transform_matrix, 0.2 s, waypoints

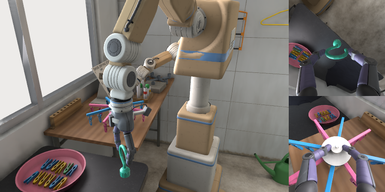R 443 123 138, 35 72 -60, 91 -42 2, 26, tips 0 -22 145, 0 21 147. L 87 634 247, 0 0 -100, -80 59 0, 57, tips 0 37 145, 0 -37 146. Base. Camera -199 1081 648, 40 -83 -38, -90 -43 -1
right matrix: 0.243 0.905 0.349 0.443 0.553 -0.425 0.717 0.123 0.797 0.019 -0.603 0.138; gripper: 0.026; thumb: 0.000 -0.022 0.145; index: 0.000 0.021 0.147
left matrix: -0.594 -0.804 0.004 0.087 -0.804 0.594 0.005 0.634 -0.006 0.000 -1.000 0.247; gripper: 0.057; thumb: 0.000 0.037 0.145; index: 0.000 -0.037 0.146
base: 0.000 0.000 0.000

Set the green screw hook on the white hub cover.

right matrix: 0.243 0.905 0.349 0.442 0.552 -0.425 0.717 0.123 0.797 0.019 -0.603 0.133; gripper: 0.011; thumb: 0.000 -0.016 0.143; index: 0.000 0.011 0.144
left matrix: -0.594 -0.804 0.004 0.087 -0.804 0.594 0.004 0.634 -0.006 0.000 -1.000 0.247; gripper: 0.042; thumb: 0.000 -0.002 0.132; index: 0.000 0.016 0.121
base: 0.000 0.000 0.001
